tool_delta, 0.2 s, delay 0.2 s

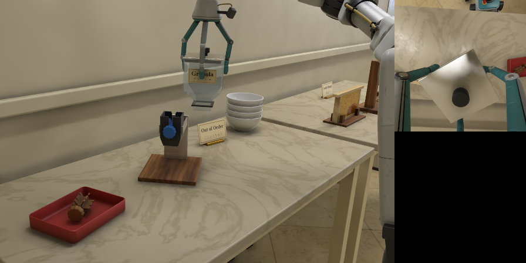R 29 211 1258, 0 100 0, -92 0 -39, 115, tips 0 -67 199, 50 30 200, -58 34 199. Base. Camera 526, 1 30 95, 100 -4 0

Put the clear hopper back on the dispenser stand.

R494592487500500501485t500527500i473484497m532473497 B500500500
